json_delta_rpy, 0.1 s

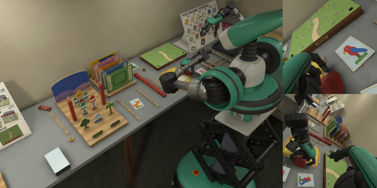R 481 -287 225, 5 25 -97, 23 94 26, 96, tips 15 -12 123, 24 105 125, 7 106 125, -10 40 66, -22 39 59. L 477 -105 10, 2 1 -100, -100 -6 -2, 38, tips 15 -11 115, 15 -83 116, 6 -45 63, -10 -42 57, -22 -42 52. Base. Camera -298 953 992, 56 -47 -68, -65 -76 0

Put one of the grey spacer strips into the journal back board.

{"left": {"grip": 0.42, "middle": {"middle_x": 0.0, "middle_y": -0.3, "middle_z": 1.3}, "ring": {"ring_x": 0.1, "ring_y": 0.1, "ring_z": 1.8}, "little": {"little_x": -0.5, "little_y": 0.3, "little_z": 1.6}}}
